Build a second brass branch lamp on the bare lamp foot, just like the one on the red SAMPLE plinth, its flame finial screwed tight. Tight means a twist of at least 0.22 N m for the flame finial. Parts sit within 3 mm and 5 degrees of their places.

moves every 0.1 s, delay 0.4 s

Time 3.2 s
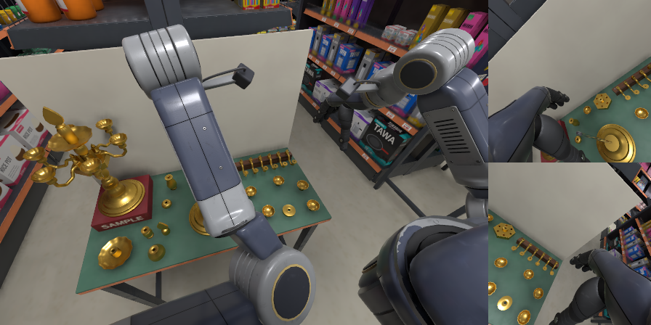C548 R551577348500600499474500597096t515488623i521606624m504606625r487607622l472604602e607573286 L469572337500600499526500403096t515512623i521394624m504394625r487393622l472396602e502573264 E484548

hold
hold
R498499498 L498499498
B496500500
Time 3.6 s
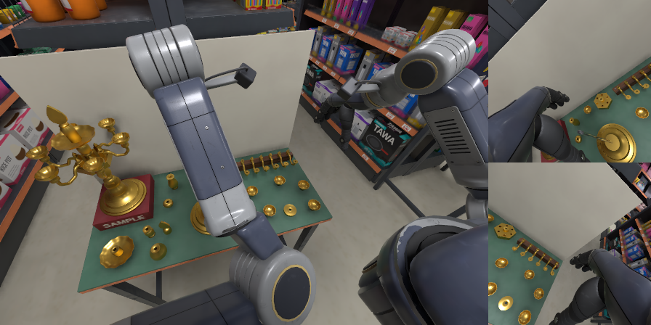C548 R552577348500600500474500597096t515488623i521606624m504606625r487607622l472604602e608573286 L470572337500600500526500403096t515512623i521394624m504394625r487393622l472396602e503573265 E484548

B485500500
B472500500
B460500500
B451500500
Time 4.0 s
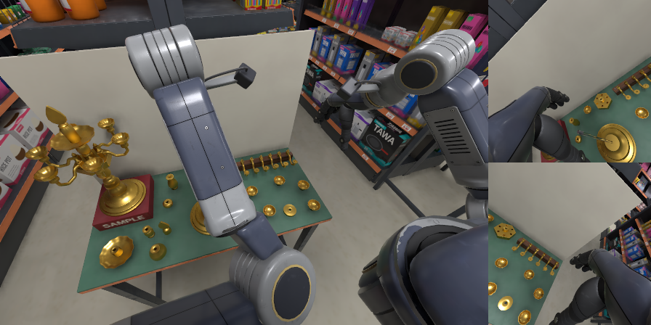C548 R552577348500600500474500597096t515488623i521606624m504606625r487607622l472604602e608573286 L470572337500600500526500403096t515512623i521394624m504394625r487393622l472396602e504573265 E484548

B443500500
B439500499
B438500499
B440500500
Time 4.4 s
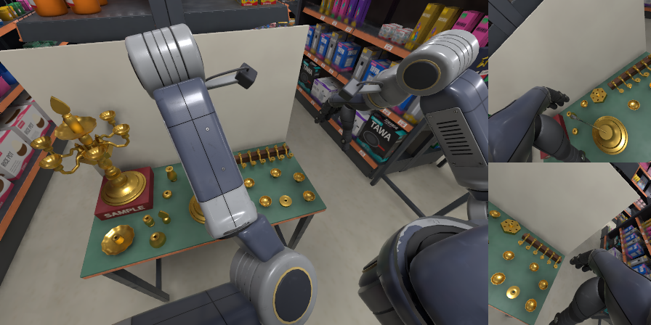C548 R552577347500600499474501597096t515488623i521606624m504606625r487607622l472604602e608573287 L470571336500600499526499403096t515512623i521394624m504394625r487393622l472396602e503573266 E484548

B444500500
B451500500
B461500500
B473500500
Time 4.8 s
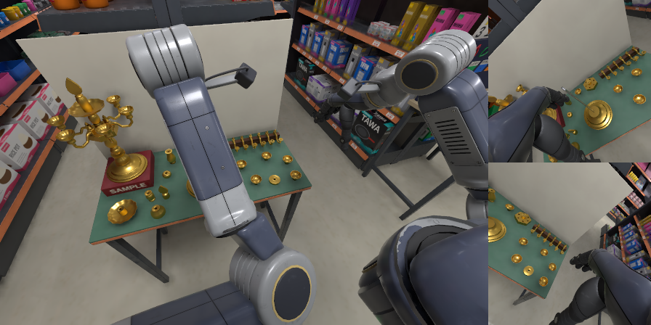C548 R552577348500600500474500597096t515488623i521606624m504606625r487607622l472604602e607573289 L470571337500600500526500403096t515512623i521394624m504394625r487393622l472396602e503573268 E484548

B486500500
hold
hold
hold
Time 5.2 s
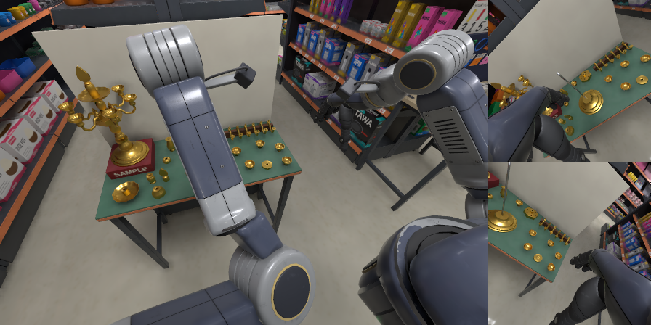C547 R552577349500600500474500597096t515488623i521606624m504606625r487607622l472604602e607573289 L470571338500600500526500403096t515512623i521394624m504394625r487393622l472396602e503573268 E484548

hold
hold
hold
R499499499 L498499500
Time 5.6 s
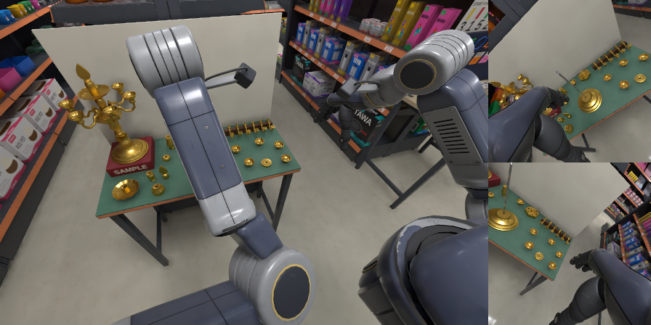C548 R552577348500600499474500597096t515488623i521606624m504606625r487607622l472604602e608573285 L470572338500600499526499403096t515512623i521394624m504394625r487393622l472396602e504573264 E484548

L495498502502499500500
L493494503504497499500e496503505
L491490503505496499500e494505508
L488487504507496499500e492505510
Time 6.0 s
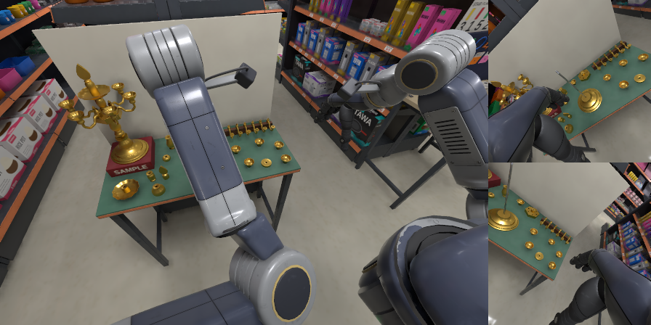C548 R552577348500600500474500597096t515488623i521606624m504606625r487607622l472604602e608573286 L470571337500600500526500403096t515512623i521394624m504394625r487393622l472396602e503573265 E484548

L485484505509495498500e490506512
L483481506511494498500e488508513
R499500499 L482478507513493499500e486509514
L481474506515493499500e483510516
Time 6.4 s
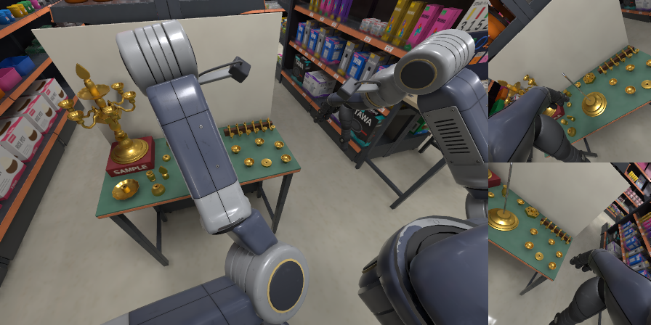C548 R552577348500600500474500597096t515488623i521606624m504606625r487607622l472604602e608573286 L467568339501600506530505405096t515512623i521394624m504394625r487393622l472396602e502574267 E484548

L480471505516493499500e480511518
L480469504517494499500e478513518
L482468502519495499500e474514518
L484467499519496500500e471514518
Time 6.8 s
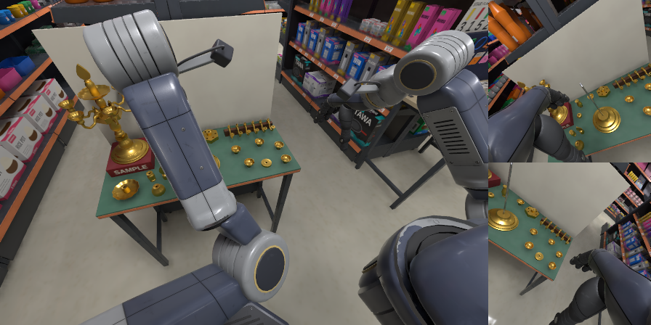C548 R552577348500600500474500597096t515488623i521606624m504606625r487607622l472604602e608573286 L460560344501597523539521410096t515512623i521394624m504394625r487393622l472396602e497577272 E484548

L488466497520497500500e469514517
L492467496520499501500e466515516
L497470494519501502500e463515514
L503473491519503503500e460516512
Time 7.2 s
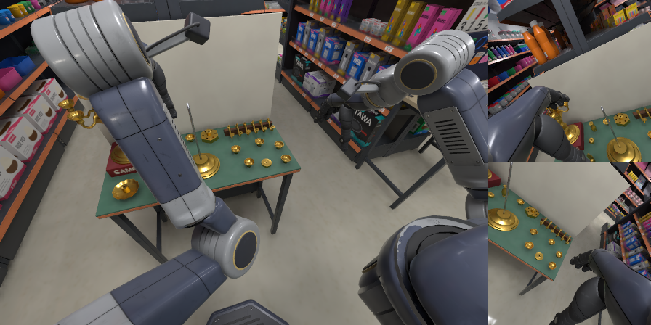C548 R552577348500600500474500597096t515488623i521606624m504606625r487607622l472604602e608573286 L452545347500587549547543423096t515512623i521394624m504394625r487393622l472396602e487582281 E484548

L509479492517506504500e457515510
L512487499510511507500e457510509
L510494507504515509500e461503508
L507498512500516509500e465499507
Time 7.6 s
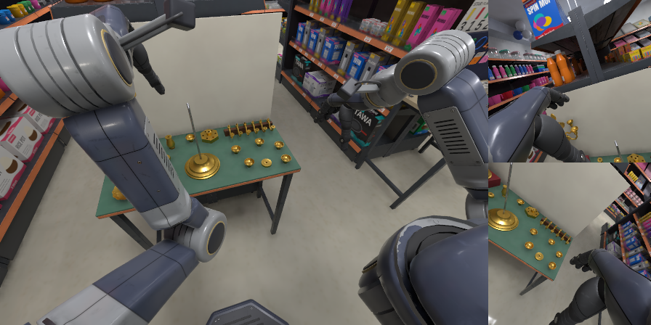C548 R552577348500600500474500597096t515488623i521606624m504606625r487607622l472604602e608573286 L450531346498569572546565440096t515512623i521394624m504394625r487393622l472396602e472588288 E484548

L506500511498517509500e466497507
L504502508498517510500e465496504
L501504505498517510500e462497502
L498506502498516508500e458499498
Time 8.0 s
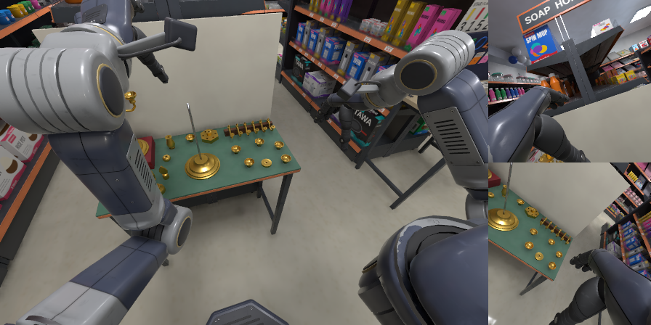C548 R552577348500600500474500597096t515488623i521606624m504606625r487607622l472604602e608573286 L455526348504559580528577442096t515512623i521394624m504394625r487393622l472396602e454592292 E484548

L495509499497515508500e455499495
L491512496496514508500e453499491
L485516493496511508500e451501486
L479521492495507508500e450502480
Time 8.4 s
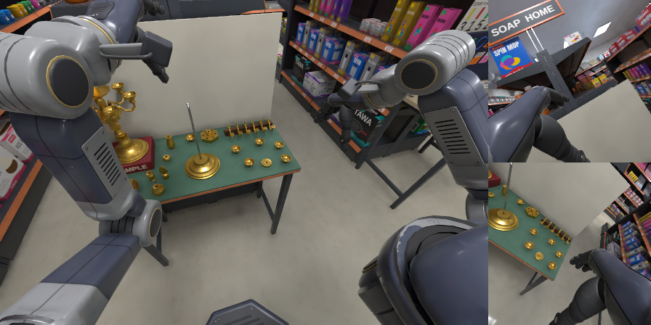C548 R552577348500600500474500597096t515488623i521606624m504606625r487607622l472604602e608573286 L457527351514564576501577436096t515512623i521394624m504394625r487393622l472396602e439591295 E484548

L475526491494504507500e452503475
L474529489493503507500e454503470
L475532488492503506500e458503467
L475533486490502504500e462502465
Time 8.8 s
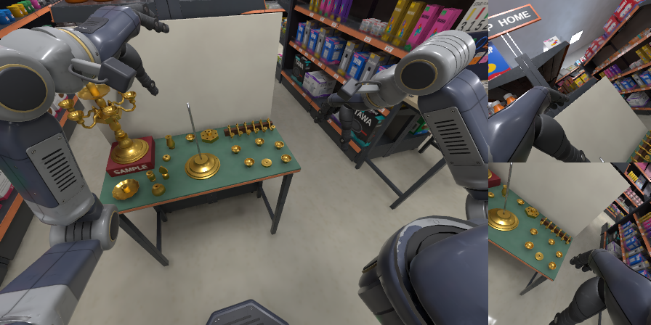C548 R552577348500600500474500597096t515488623i521606624m504606625r487607622l472604602e608573286 L453534350519570569480571433096t515512623i521394624m504394625r487393622l472396602e418591291 E484548

L475534483489502502500e465501463
L476534481489502501500e469501460
L477534479488502500500e473501459
L478533477488501498500e478501459
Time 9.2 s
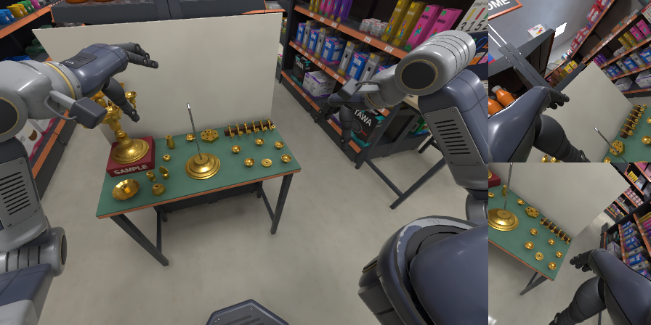C548 R552577348500600500474500597096t515488623i521606624m504606625r487607622l472604602e609573286 L442549345514579560470561426096t515512623i521394624m504394625r487393622l472396602e398592279 E484548

L480531476488501496500e481501459
L483529475488501495500e485500460
L485527474489500494500e488500460
L487525474490499493500e492500461
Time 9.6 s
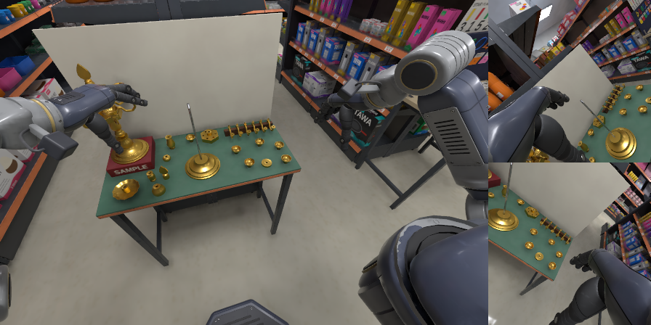C548 R552577348500600500474500597096t515488623i521606624m504606625r487607622l472604602e609573286 L432564337515588545467547418096t515512623i521394624m504394625r487393622l472396602e384593261 E484548

L488522474490499493500e494499463
L490519475491499492500e497499465
L493516476492499492500e499500468
L495514477493499492500e501500471
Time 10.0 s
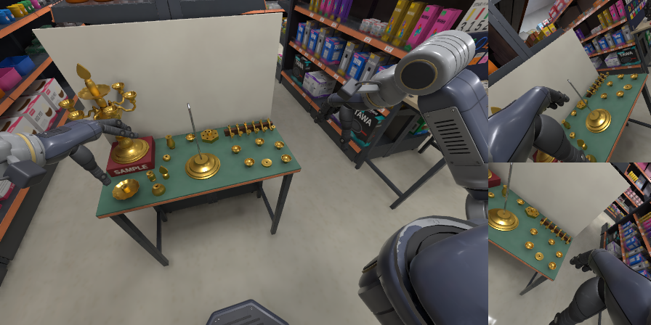C548 R552577348500600500474500597096t515488623i521606624m504606625r487607622l472604602e609573286 L425577325522593529471535411096t515512623i521394624m504394625r487393622l472396602e377594243 E484548

L496512479493499491500e502500473
L496510481494499491500e503500475
L497508483495499493500e504500478
L499506484496498493500e505500482
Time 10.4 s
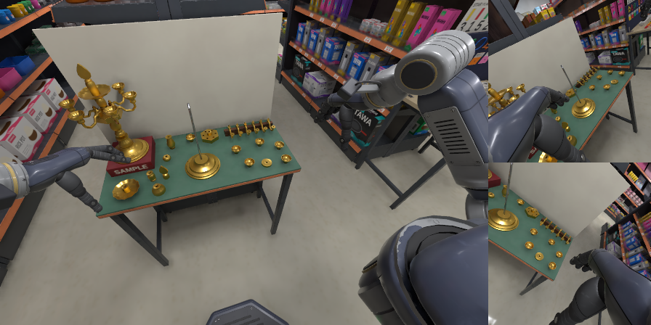C548 R552577349500600500474500597096t515488623i521606624m504606625r487607622l472604602e609573286 L422586315533593517476526407096t515512623i521394624m504394625r487393622l472396602e375594227 E484548

L500505486497498494500e504500483
L500504488497499495500e503499486
L500502490498499495500e503498489
L499501493499499496500e503499491
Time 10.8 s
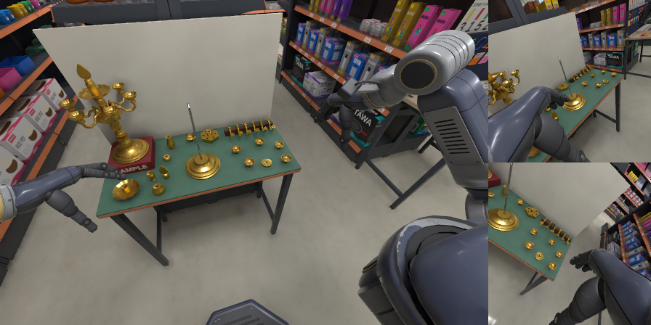C548 R552577349500600500474500597096t515488623i521606624m504606625r487607622l472604602e609574286 L420590307544589511481521404096t515512623i521394624m504394625r487393622l472396602e377595215 E484548

L500501495499500497500e502500495
L500501496
hold
hold
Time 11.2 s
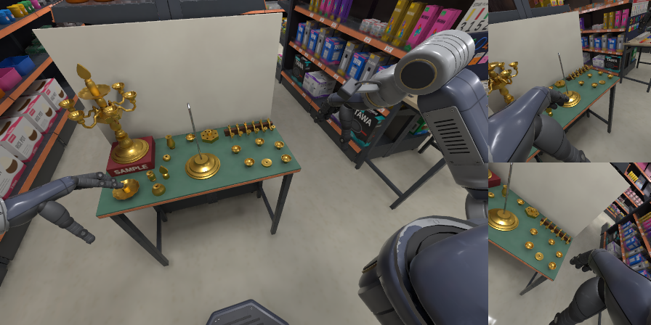C548 R552577349500600500474500597096t515488623i521606624m504606625r487607622l472604602e609573286 L420591302551586508485519403096t515512623i521394624m504394625r487393622l472396602e378595208 E484548

hold
hold
L500499499
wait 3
B505500500
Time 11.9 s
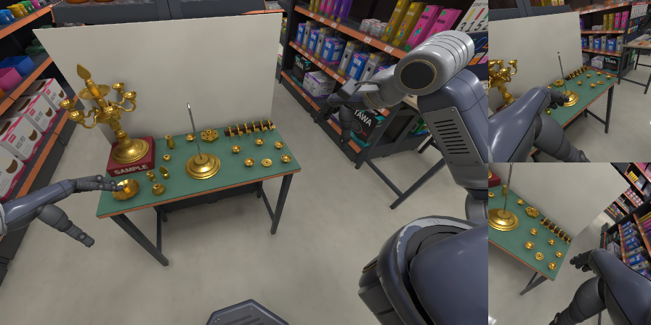C548 R552577349500600500474500597096t515488623i521606624m504606625r487607622l472604602e609573286 L420592301553585508485518403096t515512623i521394624m504394625r487393622l472396602e379595206 E484548

B514500500
L500500501 B524499500
B534499501
B543499501
B550499500
B554499500
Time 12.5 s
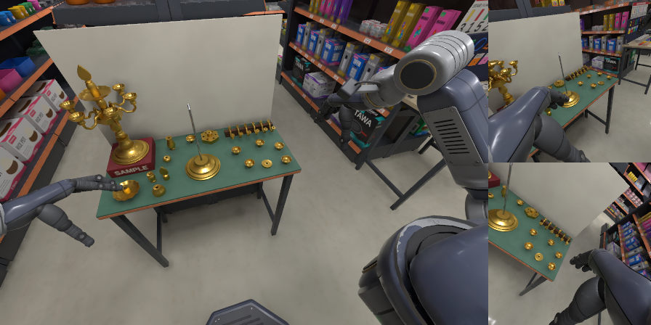C547 R552577349500600500474500597096t515488623i521606624m504606625r487607622l472604602e608574288 L420591301552585508485519403096t515512623i521394624m504394625r487393622l472396602e379595208 E484548

B555499501
B555499501
B553499501
B548499500
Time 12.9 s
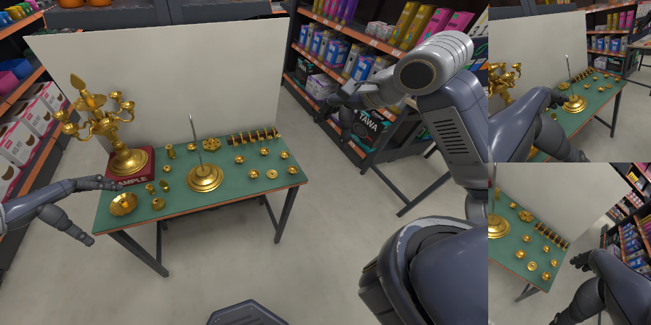C548 R552577349500600500474500597096t515488623i521606624m504606625r487607622l472604602e608573287 L420592301553585508485518403096t515512623i521394624m504394625r487393622l472396602e379595207 E484548

B541499500
B533500500
B523500501
B512500501
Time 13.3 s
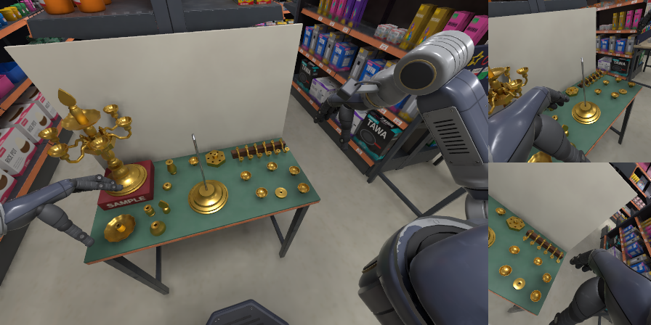C548 R552577349500600499474500597096t515488623i521606624m504606625r487607622l472604602e609573286 L420592301553585507485518403096t515512623i521394624m504394625r487393622l472396602e379595206 E484548

hold
hold
hold
hold
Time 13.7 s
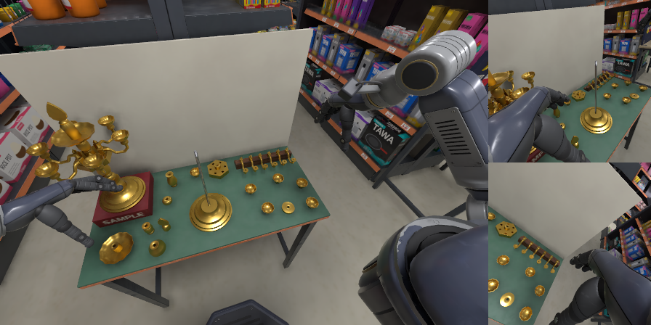C548 R552577348500600499474501597096t515488623i521606624m504606625r487607622l472604602e609573284 L421592300553585507485518403096t515512623i521394624m504394625r487393622l472396602e380595205 E484548

hold
hold
hold
hold
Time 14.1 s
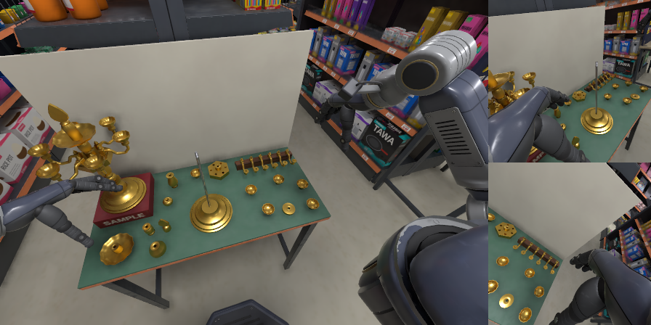C548 R552577348500600500474500597096t515488623i521606624m504606625r487607622l472604602e608574286 L420591301553585508485518403096t515512623i521394624m504394625r487393622l472396602e379595207 E484548

E502500
E518499
R500500500 L500500500 E542498
E561498
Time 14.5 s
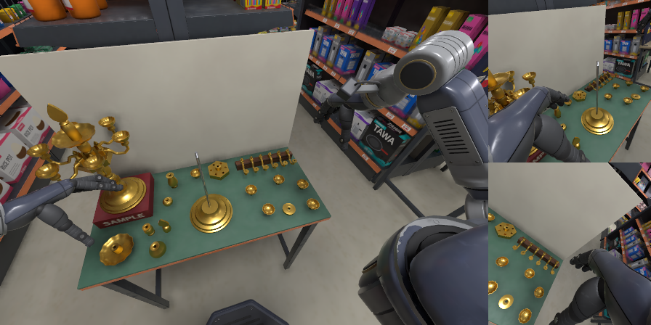C548 R552577349500600500474500597096t515488623i521606624m504606625r487607622l472604602e609573286 L421592301553585507485518403096t515512623i521394624m504394625r487393622l472396602e379595206 E484548

E559498
E539498
hold
hold
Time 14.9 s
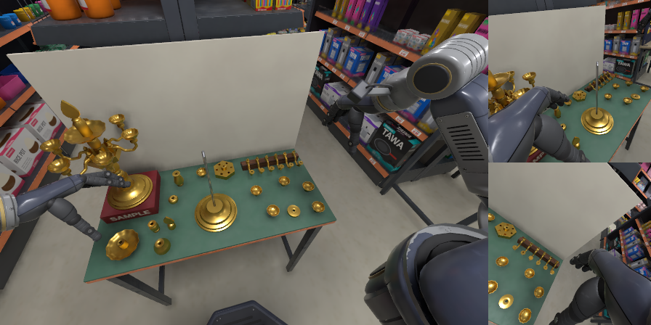C548 R560577344500600500481500598096t515488623i521606624m504606625r487607622l472604602e612574278 L425592306553585504478518404096t515512623i521394624m504394625r487393622l472396602e378595214 E488547

hold
hold
hold
hold
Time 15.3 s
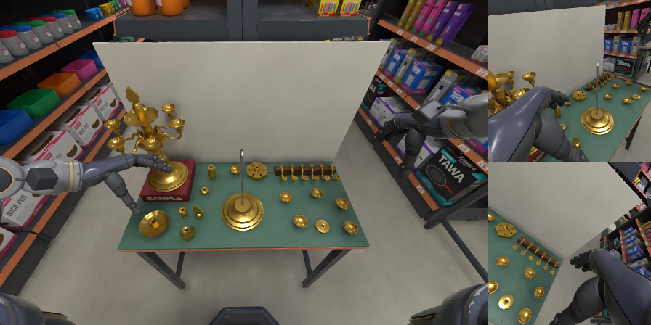C547 R582577329500600500501500600096t515488623i521606624m504606625r487607622l472604602e619574254 L442592318553585493459518410096t515512623i521394624m504394625r487393622l472396602e377595238 E500547

hold
Li499500500m500510500r500504501
Li497500500m500534493r500524499l501512505
Li495500500m501555471r501558481l504543504
Li495500500m502549457r502560455l507563481
Lm502527461r503538450l506550456
Ll503523457
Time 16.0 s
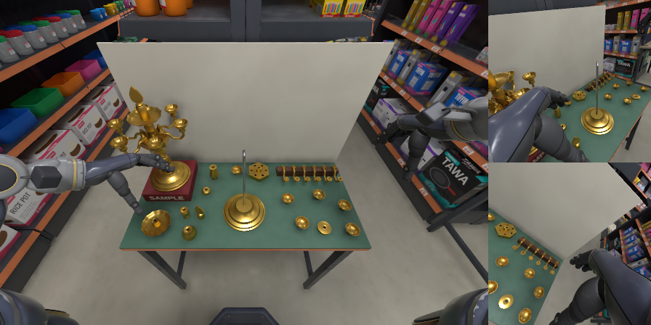C547 R582577328500600500501500600096t515488623i521606624m504606625r487607622l472604602e620574253 L443592318553585493459518411096t515512623i521394624m504400625r488396622l472396602e377595239 E500547

Lm500502493l500502475
Lm500501495l500500494
Lm500500496r500500496l500499496
hold
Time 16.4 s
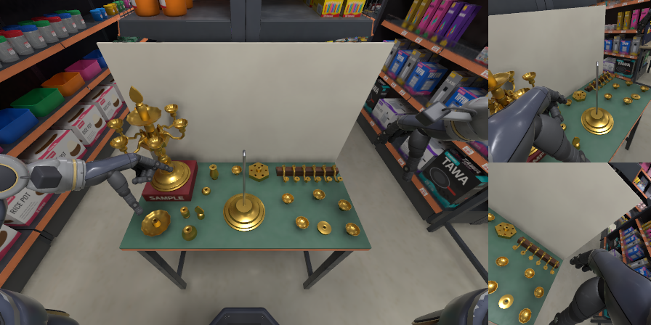C547 R582577328500600500501500600096t515488623i521606624m504606625r487607622l472604602e620574253 L443592318553585493459518411072t515512623i515395624m506456581r490460576l479462575e377595239 E500547

Lr500500498l501499499
Lr500500499l501500500
hold
hold
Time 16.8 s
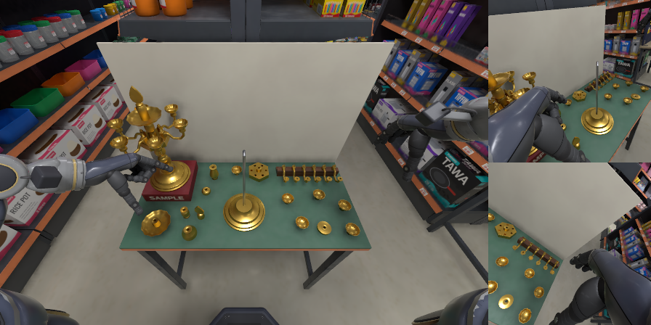C547 R582577328500600500501500600096t515488623i521606624m504606625r487607622l472604602e620574253 L443592318553585493459518411072t515512623i515395624m506456575r490460568l478462561e377595239 E500547

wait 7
R492503496501497504500t500507501i500493501m500492500r500493500l500495503 L501512502498495501500t500493502i500510502
R483507492501493508500t500512501i500488501m500488500r500488500l500491505 L502526505496489502500t500488502
R476512489501490513500t500512501i500487501m500488500r500488500l500491504 L502540507495483502500t500489501i500509501
R469515487502487516500t500512500i500489500m500488500r500488500l501490504 L503550510494478503500t500491500i500505500e515519485
R465517485503485518500t500512500i500489500m500488500r500488500l501492503 L504555510493475504500t500498499i500504500e517519488
R463519485502485519500t500513500i500489500m500488500r500488500l500489502 L504555510493475504500t500501500i500501500
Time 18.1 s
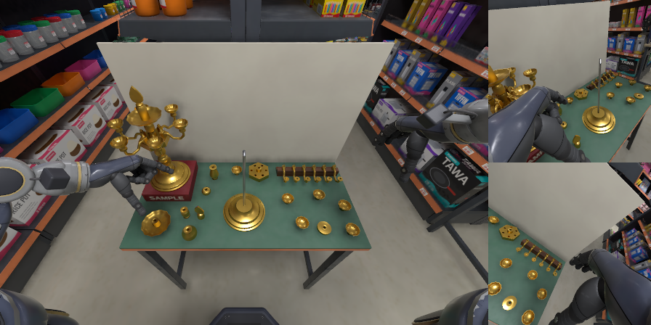C547 R580579327496600500498500600095t515492624i521601625m504602625r488603622l472602604e619575252 L443596319552585494463516408066t515509624i515400625m506456574r490460566l479461560e378596238 E500547

R464519485502485519500t500505500i500499500m500499500r500494500l500494501 L504552511493477504500t500495500i500507500m500500499r500500499l500500499
R467517487502486518500t501514499i500494500m500497500r500495500l500494500e474539489 L503548511494480504500t500498500i500501500m500501500l499500500
R473513489502489514500t500499500i500500499m500499500e478529490 L503539508495483504500t500494500i500504500m500500499l500500499
R480509492501492510500t500509499i500493499m500495499 L503529502497485504500t500501500i500498500m500500501l500500501e514512501
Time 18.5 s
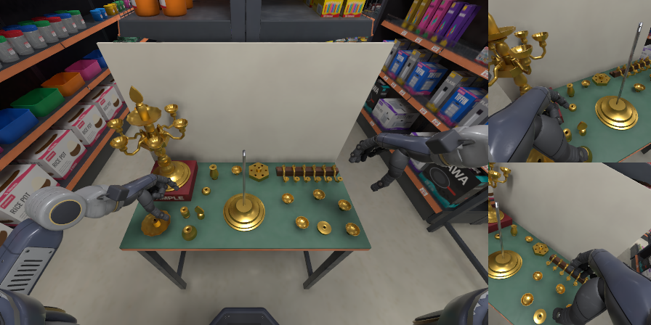C547 R565585322471596500479493597063t515508624i521585626m504586625r488586622l473590609e614591249 L444618324549587502495505400052t515499624i515408625m506456574r490460566l479461560e384604232 E500547

R489505495500496506500t499497500i500499500m500497500 L504519493499486504500l501500500e506504495
Rt500506500i500497501m500499500 L504511486500486504500e504501491
Rt500496500i500501500m500499500 L504510483501486504500e501499491
Rt500497500m500499500 L503513484501488504500e497496493
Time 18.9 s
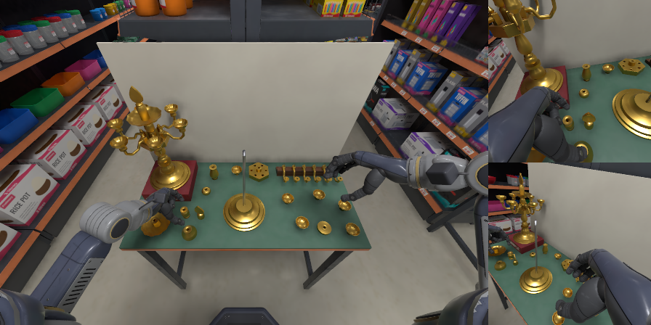C547 R551592317450586496463483591050t515516624i521581625m504582625r488580622l473582609e603607245 L446638329543590507524497403046t515495625i515411626m506457574r490460566l479461559e395615232 E500547

Ri500501500 L501519489500492503500e493493498
L501522495e491492502
L500515498500499501500e493495503
R500500499
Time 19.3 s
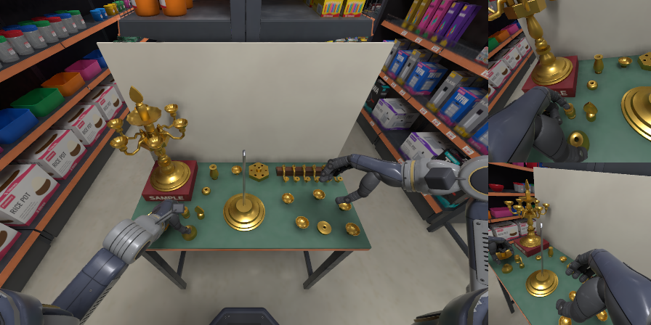C547 R549593317447584495462482591047t515517624i521578625m504580625r488580622l473582609e600610244 L447644323536592516544499410049t515497625i515410626m506456575r490460566l479461559e396615229 E500547

L500500499
hold
hold
hold
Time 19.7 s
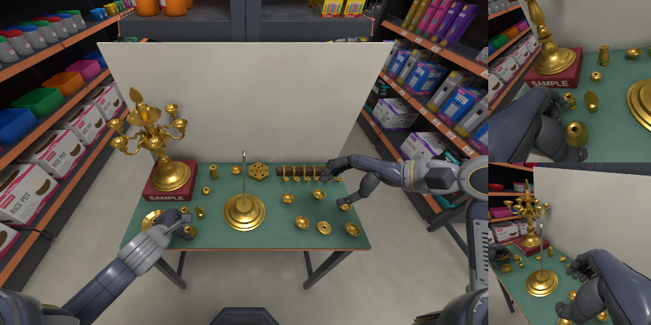C547 R549593317447585494462482591049t515515624i521579626m504579625r488580622l473582609e601610244 L448651322533593518548500412049t515497625i515410626m506456575r490460566l479461559e393613228 E500547

hold
hold
R499499498
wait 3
L499507499500500499500t500496500i500504500e494495503
L498515499e489491506
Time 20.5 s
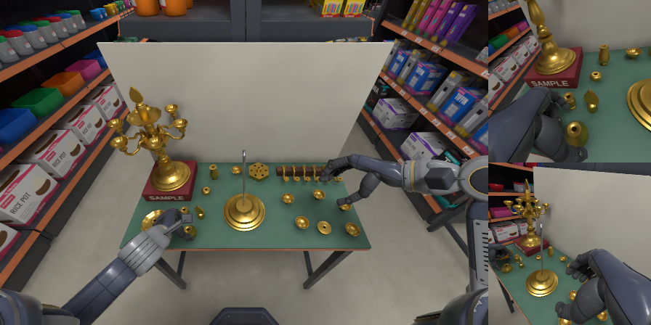C547 R549593317447585495462482591049t515515624i521579626m504579625r488580622l473582609e600610244 L448651322532593518548500412049t515497625i515410626m506456575r490460566l479461559e393613228 E500547

L498519499i500504500e488491508
L500518499t500497500i500504500e490492509
L500515499t500497500i500504500e493494508
L499511499t500497500i500505500e495496507
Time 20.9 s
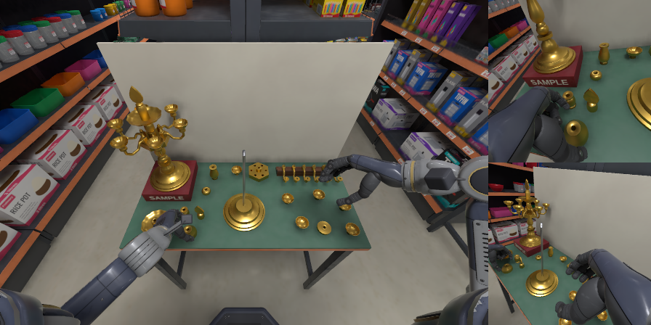C547 R549593317447585495462482591049t515515624i521579626m504579625r488580622l473582609e600610244 L447653322533593518548500412046t515495625i515412626m506456575r490460566l479461559e392612229 E500547

Lt500497500i500505500e495496507
L500501499t500497500i500505500e495495507
Lt500497500i500505500e495495507
Lt500497500i500505500e495495508
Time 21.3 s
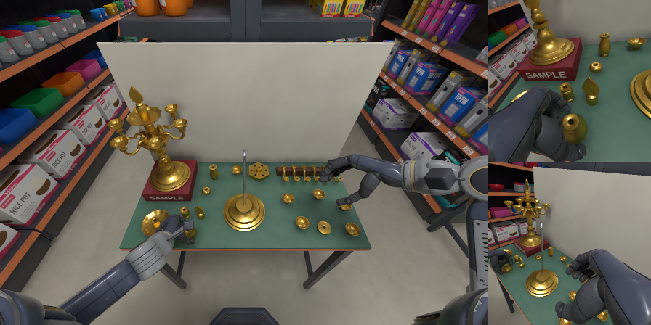C547 R549593317447585495462482591049t515515624i521579626m504579625r488580622l473582609e601610244 L447661322533593518548500412040t516492625i515417626m506456575r490460566l479461559e388608232 E500547

Lt500496500i500500499e495495508
Lt500496500i500499500e496495507
Lt500496500
L500499499t500495499i501508499m500500499
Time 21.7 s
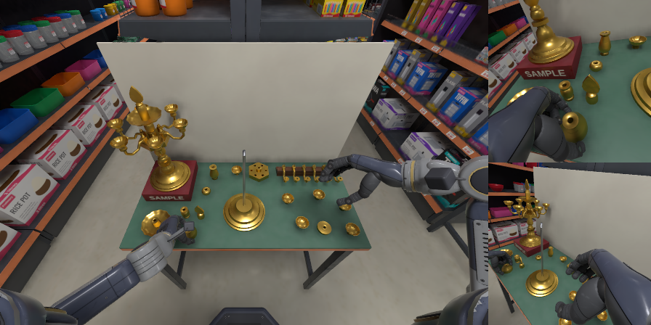C547 R549593317447585495462482591049t515515624i521579626m504579625r488580622l473582609e601610244 L447662322533593518548500412034t515488625i515422626m506456575r490460566l479461559e385606235 E500547

Lt501483497i502520497m500500497r500499498l500499498
Lt502472493i503530492r500500497l500500497
L500498499t502469492i503530491m500500497
L500489499t502467492i504531491m500500497r500500497l501500498
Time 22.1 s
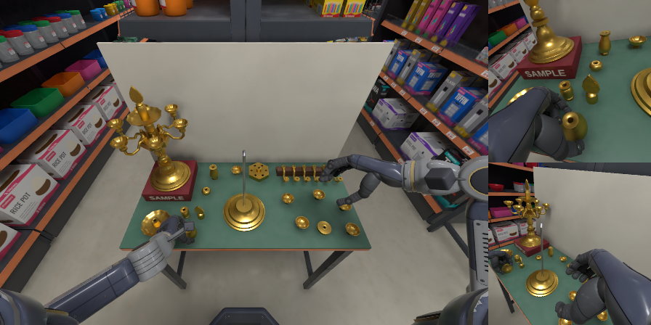C547 R549593317447585495462482591049t515515624i521579626m504579625r488580622l473582609e600610244 L447662321533593518548500412031t515485625i515421625m506456575r490460566l479461559e384604238 E500547

L500479500m500500497r500500497l501499498
L498472504500504500500t502468491i505531491m500500497l501499498
L494472510499509500500t501477492i502523492m500500497r500500497l500500498
L492470520499514500500t502482493i502516494m500500497l500500498e476462526
L492469527500518500500t502486495i502512495m500500497r500499497l500500498e474449534
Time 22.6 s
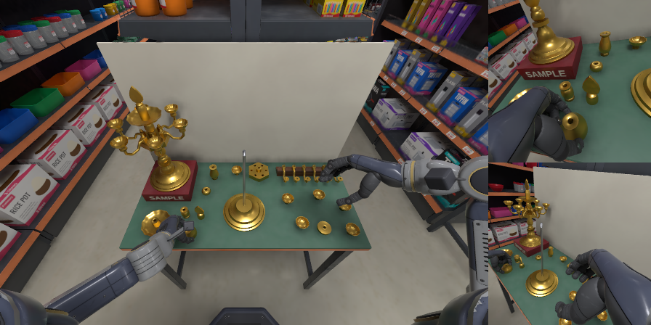C547 R549593317447585494462482591049t515515624i521579626m504579625r488580622l473582609e600610244 L447660321533593518548500412025t516482624i515426625m506456571r490460562l479461556e383604238 E500547

L497470526500517500500t499510505i497488506m500500508r499500507l500501506
L501480514500510499500t499507505
R501499498 Lt498504504i493490504
Lt500497501i498501501
